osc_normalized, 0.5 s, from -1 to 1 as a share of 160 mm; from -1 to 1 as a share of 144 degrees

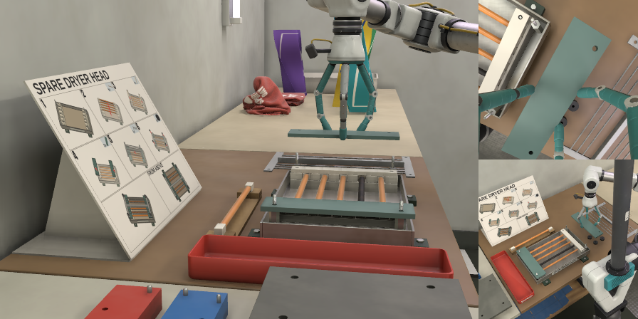R 460 -213 95, 0 1 -100, 4 -100 -1, 68, tips 0 -46 199, 32 19 199, -32 20 199. Camera 368 1149 325, 22 -95 -21, -97 -23 0

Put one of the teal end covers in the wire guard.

[0.070, -0.783, -0.229, 0.000, 0.000, 0.000, 0.40, 0.000, 0.000, 0.000, 0.000, 0.000, 0.000, 0.000, 0.000, 0.000]
